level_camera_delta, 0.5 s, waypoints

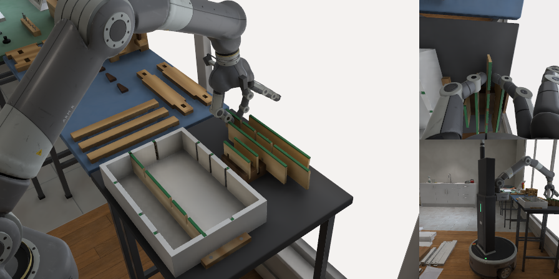R 23 726 1009, 6 100 5, 82 -8 56, 8, tips 0 -17 176, 30 120 161, 0 14 178, -30 125 157. Base. Camera 800, -4 62 78, 100 6 0

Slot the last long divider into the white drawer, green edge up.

R506501491500500500492t500517493i500502498m500474488r500497503 B500500500
